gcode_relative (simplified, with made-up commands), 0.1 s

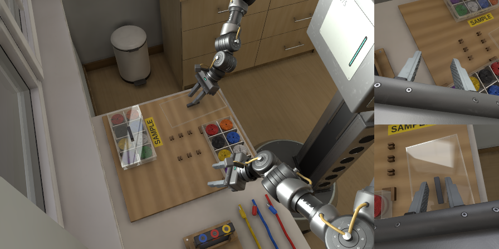R 515 -214 790, 63 18 -75, 27 -96 0, 32. L 519 200 897, 64 -30 -71, -42 -91 0, 56. Base. Camera 676 609 1852, -9 -54 -83, -99 16 0

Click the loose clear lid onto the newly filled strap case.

T1 G91 G1 X-0.2 Y0.2 Z-1.6
